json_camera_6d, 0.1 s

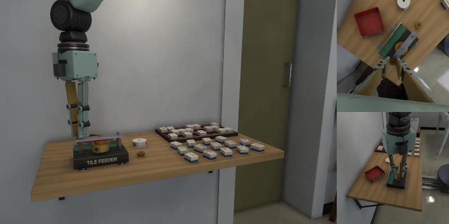R -281 55 783, 1 98 18, 78 11 -61, 25. Camera 312, 0 -98 -18
{"arm": {"position": [-0.281, 0.055, 0.783], "rotation": [0.620, -0.147, 0.771, 0.785, 0.109, -0.610], "gripper": 0.025}}

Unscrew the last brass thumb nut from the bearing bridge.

{"arm": {"position": [-0.281, 0.055, 0.783], "rotation": [0.314, -0.176, 0.933, 0.949, 0.053, -0.309], "gripper": 0.019}}
